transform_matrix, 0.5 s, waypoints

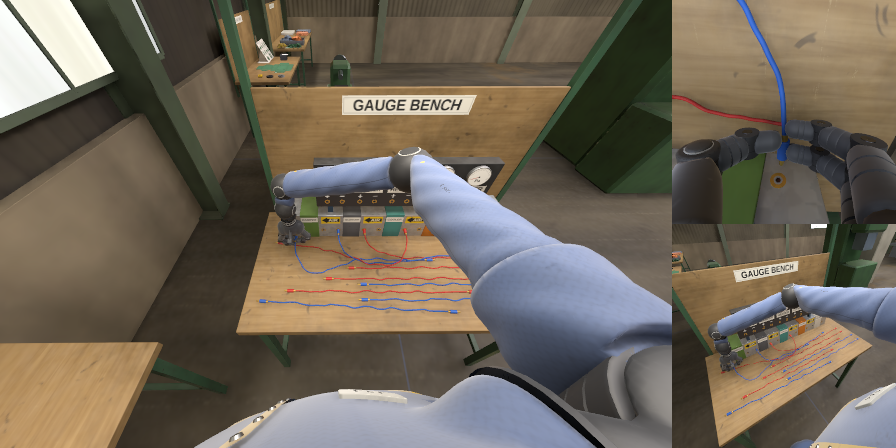R 819 86 43, 17 -2 -98, 13 99 1, 4, tips 0 -14 159, 15 10 160, -15 14 161. Base. Camera 138 -14 883, 67 -9 -74, -14 -99 0
matrix: -0.976 0.133 0.175 0.819 0.132 0.991 -0.016 0.086 -0.175 0.007 -0.984 0.043; gripper: 0.004; thumb: 0.000 -0.014 0.159; index: 0.015 0.010 0.160; middle: -0.015 0.014 0.161
base: 0.000 0.000 0.000

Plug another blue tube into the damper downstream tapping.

matrix: -0.977 0.124 0.176 0.829 0.123 0.992 -0.013 0.083 -0.176 0.009 -0.984 0.045; gripper: 0.000; thumb: 0.000 -0.009 0.155; index: 0.015 0.008 0.158; middle: -0.015 0.008 0.158
